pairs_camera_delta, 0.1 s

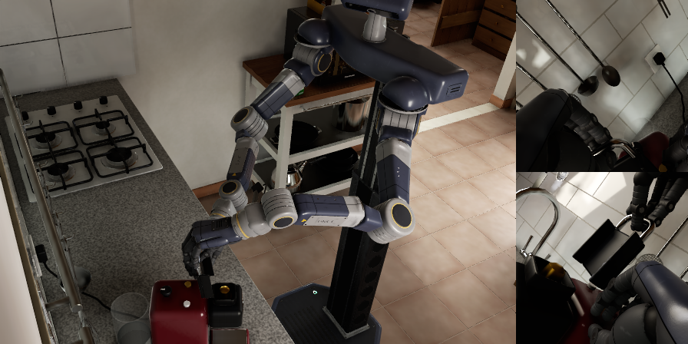R -137 260 1341, -26 97 -1, -27 -8 -96, 9, tips 15 35 123, 21 59 125, 4 61 125, -13 57 122, -28 58 109. L -140 190 1218, -39 74 55, 92 27 28, 0, tips 15 -37 124, 21 -52 126, 4 -52 124, -12 -57 121, -28 -50 109. Camera 2180, 5 -79 -61

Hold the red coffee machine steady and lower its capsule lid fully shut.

R: position x=-2 y=+10 z=+7 rotation rx=+0.8 ry=+0.7 rz=-0.7 grip=-4 thumb thumb_x=+1 thumb_y=+2 thumb_z=+0 index index_x=+0 index_y=+0 index_z=+0 middle middle_x=+0 middle_y=-3 middle_z=+0 ring ring_x=+0 ring_y=-2 ring_z=+0 little little_x=+0 little_y=+0 little_z=+0 | L: position x=+4 y=+0 z=-2 rotation rx=+0.0 ry=-0.9 rz=+1.2 thumb thumb_x=+1 thumb_y=-14 thumb_z=-5 index index_x=-1 index_y=+9 index_z=-3 middle middle_x=+0 middle_y=+3 middle_z=-1 ring ring_x=+0 ring_y=+0 ring_z=+0 little little_x=+0 little_y=+0 little_z=+0
